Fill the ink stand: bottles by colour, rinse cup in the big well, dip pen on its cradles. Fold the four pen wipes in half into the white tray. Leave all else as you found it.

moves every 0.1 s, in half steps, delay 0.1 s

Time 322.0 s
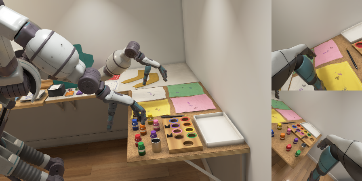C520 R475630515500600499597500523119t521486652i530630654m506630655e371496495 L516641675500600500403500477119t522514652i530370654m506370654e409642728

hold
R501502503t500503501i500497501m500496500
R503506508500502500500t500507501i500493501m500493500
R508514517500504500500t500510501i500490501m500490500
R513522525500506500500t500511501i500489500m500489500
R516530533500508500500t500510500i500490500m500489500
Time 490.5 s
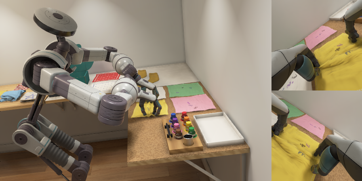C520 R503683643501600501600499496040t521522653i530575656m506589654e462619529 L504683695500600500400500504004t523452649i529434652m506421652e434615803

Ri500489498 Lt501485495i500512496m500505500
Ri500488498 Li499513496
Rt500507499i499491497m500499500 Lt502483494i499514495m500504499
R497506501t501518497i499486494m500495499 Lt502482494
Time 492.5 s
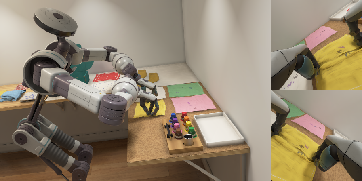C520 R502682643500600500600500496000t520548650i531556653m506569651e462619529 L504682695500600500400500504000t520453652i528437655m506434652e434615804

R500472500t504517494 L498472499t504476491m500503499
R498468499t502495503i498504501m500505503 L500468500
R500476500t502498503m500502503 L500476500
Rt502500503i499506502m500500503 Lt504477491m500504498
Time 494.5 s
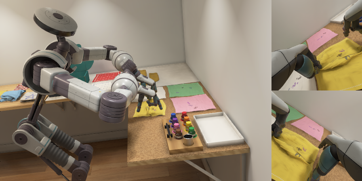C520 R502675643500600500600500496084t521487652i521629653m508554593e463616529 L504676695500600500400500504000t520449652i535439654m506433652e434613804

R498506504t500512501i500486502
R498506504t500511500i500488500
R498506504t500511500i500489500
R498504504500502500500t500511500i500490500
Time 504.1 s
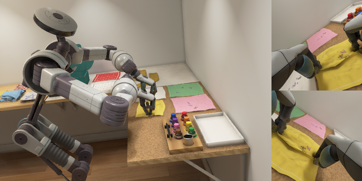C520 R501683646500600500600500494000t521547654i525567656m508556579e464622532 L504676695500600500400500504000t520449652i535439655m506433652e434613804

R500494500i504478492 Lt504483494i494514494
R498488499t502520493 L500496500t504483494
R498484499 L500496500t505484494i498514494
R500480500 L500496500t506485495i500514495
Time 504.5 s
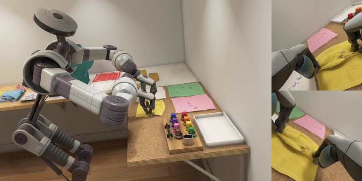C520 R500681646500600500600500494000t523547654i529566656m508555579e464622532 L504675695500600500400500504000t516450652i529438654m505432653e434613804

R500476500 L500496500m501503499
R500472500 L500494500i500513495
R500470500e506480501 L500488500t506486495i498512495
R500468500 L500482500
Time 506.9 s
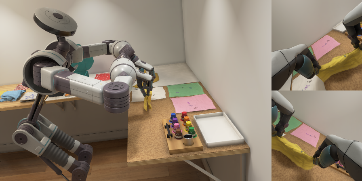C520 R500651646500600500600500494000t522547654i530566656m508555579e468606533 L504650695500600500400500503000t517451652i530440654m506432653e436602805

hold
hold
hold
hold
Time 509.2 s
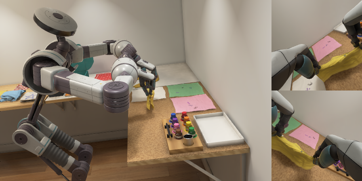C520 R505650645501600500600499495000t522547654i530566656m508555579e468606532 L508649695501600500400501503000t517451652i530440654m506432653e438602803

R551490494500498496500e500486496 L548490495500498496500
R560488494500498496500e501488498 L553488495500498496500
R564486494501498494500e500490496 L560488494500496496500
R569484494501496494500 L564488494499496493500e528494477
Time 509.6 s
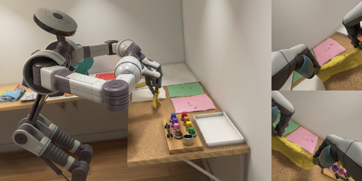C520 R516648644504600499600496496000t522547654i530566656m508555579e468604532 L518647694503600500400503502000t517451652i530440654m506432653e442602800

R572486491501496494500 L568486491499496493500e530492476
R574486487501498494500 L568486489500498491500
R572490482501498492500 L567492482501498492500
R572492476500498489500 L567494478500498491500
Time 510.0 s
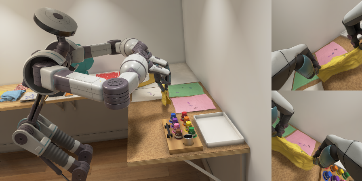C520 R531645643507600499600493498000t522547654i530565656m508555579e469602532 L532645692507600500400507499000t517451652i530440654m506432653e449601795

R570498470500498489500e491496487 L564498470500498491500
R568500467500498489500e490496484 L563500467500498489500
R567498464500498489500e491498487 L564500465500498489500
R567502464500498489500e491502487 L564502465500498489500
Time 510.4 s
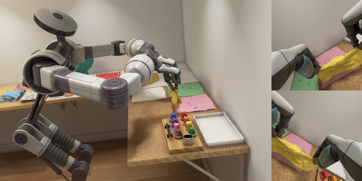C520 R545644637514599499599486500000t522547654i530565656m508555579e468601531 L546644686513599500401513498000t517451652i530440654m506432653e456603787

R568500465500498489500 L564498465499498488500
R568500465500498489500 L562500464499498488500e532504458
R568500465500498489500 L561502466500498489500e533502456
R567500464501498487500 L564500465500498489500e530506457
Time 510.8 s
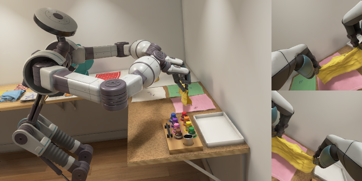C520 R560644630520598499598480501000t522547654i530565656m508555579e466602529 L560644679520598500402520496000t517451652i530440654m506432653e464604778

R567502464501498487500 L562502464499498488500e529512454
R566500462500498489500 L563500463499498488500e531506450
R562502460500498489500 L559500461501498487500
R555502450500498489500 L553500451501498487500
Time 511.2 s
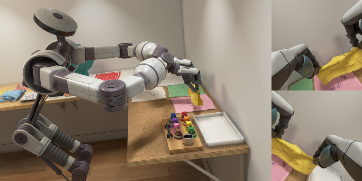C520 R572644623526596500596474503000t522547654i530565656m508555579e466602528 L571644673525597500403525495000t517451652i530440654m506432653e470605769

R546502442503498488500 L544502441499498488500
R533502432503500488500e475504469 L533502432499498488500e530506439
R524502427500500489500 L524500427500500489500
R520500426500500489500 L518500425500500489500
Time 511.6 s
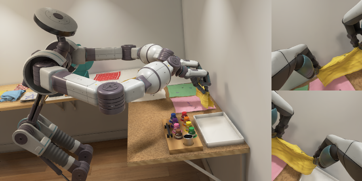C520 R584644611534594501594466504000t522547654i530565656m508555579e462604524 L583644661533594500406533494000t516451652i530440654m506432653e476607756

R518502425500500489500 L518502427500500489500
R519504423500500489500e469502466 L518502427500500489500e520510437
R521502424500500491500 L518502425500500489500e521504435
R520500426500500491500 L518502425500500489500e519502434
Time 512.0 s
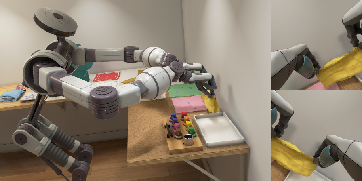C520 R588644596540592501592460504000t522547654i530565656m508555579e456605517 L587644645539592501408539494000t516451652i530440654m506433653e481609743

R518502425500500489500 L518504425500500489500e515508432
R520500426500500489500 L518502427500500489500e513508431
R519502428502500490500 L518502427500500491500e512506431
R518502431501500492500 L518502431500500491500e511504432
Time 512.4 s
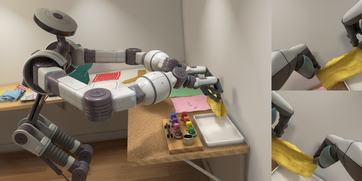C520 R592644580546589501589454504000t522547654i530565656m508555579e450604512 L591644630546589501411546494000t516451652i530440654m506433653e485610729

R517504433500500491500 L519502434500500491500e507504435
R516502439500500491500 L516504439500500491500e506506439
R517504444500500491500 L517504444500500491500e504504443
R517504448501502494500 L516506450500500491500
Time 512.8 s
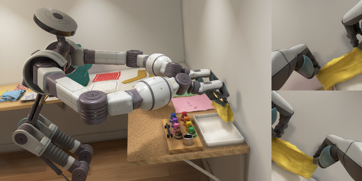C520 R596645567551586501586449504000t522547654i530565656m508555579e446605508 L595645616551586501414551494000t516451652i530440654m506433653e487610715

R514506454501500494500 L514504454500500491500
R514508460501500494500 L512508459501500494500
R512512464501500494500 L511510466501500494500
R513512471 L512514473
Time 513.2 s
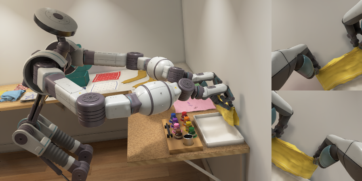C520 R599646557555584501583445504000t522547654i530565656m508555579e444607507 L598646606555584501417555494000t516451652i530440654m506433653e487612704

R510516478499500497500 L510516478
R508518486499500497500 L508516486499500497500
R507518490 L507516490e498502486
R505512494 L504514495
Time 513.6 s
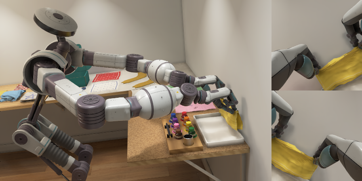C520 R602649552557582501582443504000t522547654i530565656m508555579e443609507 L600649601556583501418556494000t516451652i530440654m506433653e486614698

R503508497 L503508497
L501506498
R500502500
hold
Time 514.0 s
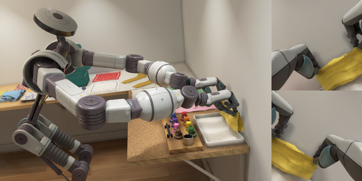C520 R602651551557582501582443504000t522547654i530565656m508555579e444610508 L601651601557582501418557494000t516451652i530440654m506433653e486614696

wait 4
R500504500 L499504502
R499508502 L499508502
R497512503 L497514501501500498500
R497514503 L497516503
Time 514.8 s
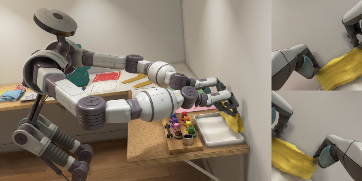C520 R602652551557582501582443504000t522547654i530565656m508555579e444611508 L601652601557582501418557494000t516451652i530440654m506433653e486614697

R493520501 L492520503
R489524504 L489520504
R484526502e492506494 L486524502501500503500
R482524501501500503500e490502493 L481524503500500504500
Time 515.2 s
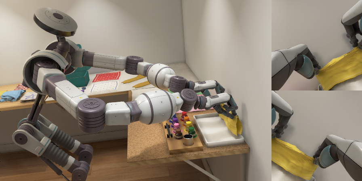C520 R601656552557582501582443504000t522547654i530565656m508555579e443614508 L600656601558582501418558494000t516451652i530440654m506433653e485617698

R478522499499500506500e489496491 L478524501499500506500
R476522500500500509500 L478522501499500506500
R476522500500500509500 L478522501500500509500
R478520499500500509500 L478518499500500509500e499500506
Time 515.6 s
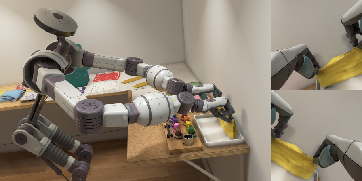C520 R596660552554584501584446504000t522547654i530565656m508555579e441613506 L595661602555584501416555494000t516451652i530440654m506433653e485620700

R478520499500500509500 L477520498500500511500
R478520499500500511500 L478520499500500511500
R478522499501500513500 L478522499501500513500
R478520499500500515500 L478520499500500515500
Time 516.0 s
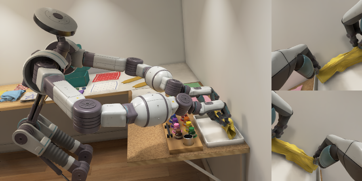C520 R591665552549587501587451503000t522547654i530565656m508555579e439612504 L590665601549587501413549494000t516451652i530440654m506433653e484621701

R478520499500500515500 L478522499500500515500
R478522501500500515500 L479522502500500515500
R480520500500500515500 L480522500500500515500
R480524500499500517500 L480522500500500515500
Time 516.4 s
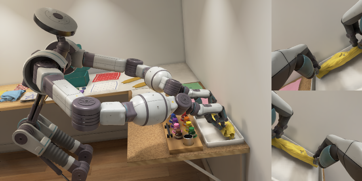C520 R587669552540592501592460503000t522547654i530565656m508555579e439609504 L586670601539592501408539494000t516451652i530440654m506433653e484622701

R482522501499500517500 L480524500499500517500e501500498
R480522500499500517500 L482522501499500517500
R483520499500500515500 L482520501500500515500
R483520499500500515500 L483520499502500516500
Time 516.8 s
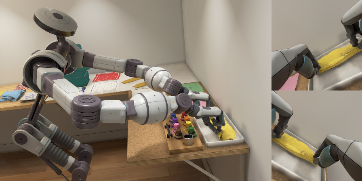C520 R582674552529596500596471504000t522547654i530565656m508555579e439606504 L581674601529596500404529494000t516451652i530440654m506433653e484623701

R487518501501498513500 L485518500501500513500
R487516501499498513500e507488503 L487514499500500511500
R489514500500500511500e507488503 L489514500500500511500
R491510500500500509500 L491510500500500509500
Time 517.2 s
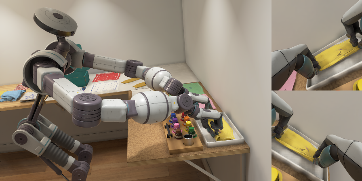C520 R578679552520598501598480504000t521547654i530565656m508555579e440605504 L577678601520598500402520494000t516451652i530440654m506433653e483624701

R492508499499500506500 L491510500501500507500
R495508498500500504500 L494508499500500504500
hold
R500502500499500502500
